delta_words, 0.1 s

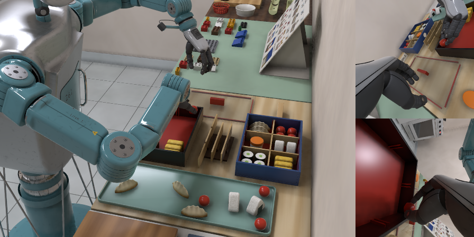R 34 726 1148, 55 77 32, -50 0 86, 10, tips 15 28 124, 15 63 125, 7 44 69. L 65 679 1337, 0 100 0, -72 0 69, 40, tips 15 -20 124, 21 -74 125, 4 -74 125. Base. Camera 1590, 0 55 83, 100 1 0

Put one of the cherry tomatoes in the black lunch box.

R down 2 tipaway 0 close 10t500505499i500495499m500500500 L right 0 open 1t500501500i500500500m500501500 B500500500
